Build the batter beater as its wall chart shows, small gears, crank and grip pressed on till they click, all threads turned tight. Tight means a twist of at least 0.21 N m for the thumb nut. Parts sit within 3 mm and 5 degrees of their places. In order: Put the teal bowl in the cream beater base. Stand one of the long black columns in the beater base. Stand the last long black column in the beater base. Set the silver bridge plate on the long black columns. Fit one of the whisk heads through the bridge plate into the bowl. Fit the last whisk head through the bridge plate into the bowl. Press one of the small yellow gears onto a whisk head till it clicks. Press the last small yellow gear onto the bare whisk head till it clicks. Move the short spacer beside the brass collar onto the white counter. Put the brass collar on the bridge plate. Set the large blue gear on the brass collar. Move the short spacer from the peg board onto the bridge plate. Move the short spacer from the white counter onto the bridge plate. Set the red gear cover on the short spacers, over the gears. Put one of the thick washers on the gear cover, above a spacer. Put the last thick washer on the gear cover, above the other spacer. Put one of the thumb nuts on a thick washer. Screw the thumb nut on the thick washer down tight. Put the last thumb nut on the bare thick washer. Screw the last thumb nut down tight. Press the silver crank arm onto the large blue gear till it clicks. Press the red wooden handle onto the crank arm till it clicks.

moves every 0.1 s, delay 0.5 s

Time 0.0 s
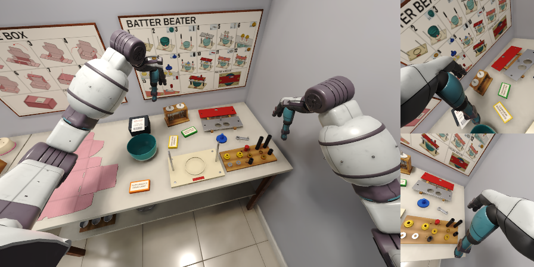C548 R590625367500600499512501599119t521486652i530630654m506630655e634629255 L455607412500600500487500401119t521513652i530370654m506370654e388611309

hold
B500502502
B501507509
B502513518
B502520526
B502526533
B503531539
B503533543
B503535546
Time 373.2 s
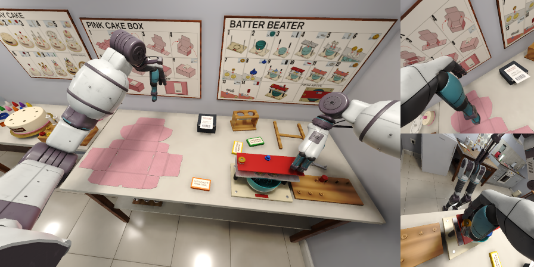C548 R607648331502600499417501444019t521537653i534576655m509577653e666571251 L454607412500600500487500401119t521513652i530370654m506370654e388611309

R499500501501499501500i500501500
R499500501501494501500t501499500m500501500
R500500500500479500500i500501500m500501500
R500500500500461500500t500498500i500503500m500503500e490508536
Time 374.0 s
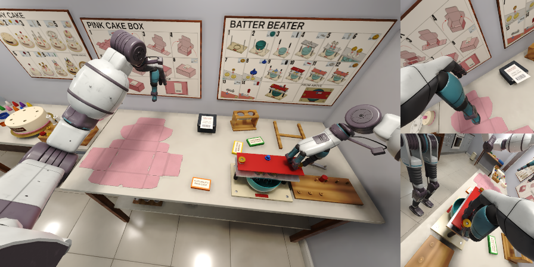C548 R607648332500600500401500488023t521535653i534578655m509579654e671568238 L455607412500600500487500401119t521513652i530370654m506370654e388611310

R500500500499467498500t502516496i499492497m500493497
Rt501517496i499492498m500493497
hold
Ri499492498
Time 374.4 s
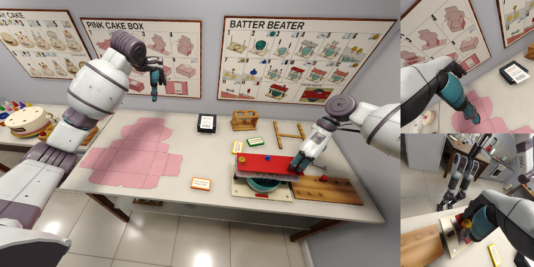C548 R607648331499600501433500426025t521534653i534579655m509582655e665572255 L455607412500600500488500401119t521513652i530370654m506370654e388611309

Rt500514496
R499500500500507500500t501523493i498489497m499491497
R499500500500515500500t502528490i497486496m499489496
R499500499500519500500t503532488i497484494m499488495
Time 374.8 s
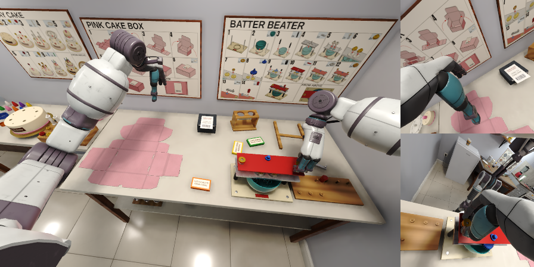C548 R607648331500600500456500410020t522538653i534577654m509578653e662572261 L455607412500600500487500401119t521513652i530370654m506370654e388611309

R499500500500519500500t504535486i497482493m499487494
R498499500500519500500
R498499500501520501500t506534486
R498499500501520501500i496484494m500488495
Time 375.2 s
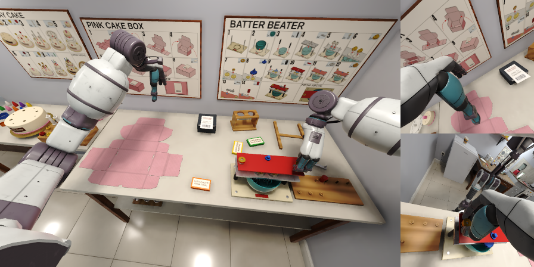C548 R607648331500600500447500415018t521538653i534577654m509577653e663572259 L455607412500600500487500401119t521513652i530370654m506370654e388611309

R498499501501519501500t506532487e506494485
R498499501500513501500
Rt505530488i497484494m500490496
Rt505526490i497486495m500491496
